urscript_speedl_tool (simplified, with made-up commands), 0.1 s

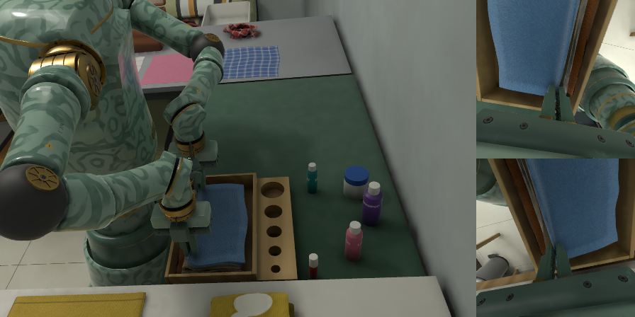R -173 707 581, 0 100 0, 100 0 -5, 6. L -168 707 782, 0 100 0, -100 0 6, 4. Base. Camera 1537, -7 63 78, 99 10 0

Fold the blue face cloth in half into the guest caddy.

right: speedl(in_tool([0.002, 0.000, 0.004, 0.00, 0.00, 0.00]), a=5)
right: rq_move(238)
left: speedl(in_tool([0.000, 0.000, 0.000, 0.00, 0.00, 0.00]), a=5)
left: rq_move(252)
set_base([0.000, 0.000, 0.00])
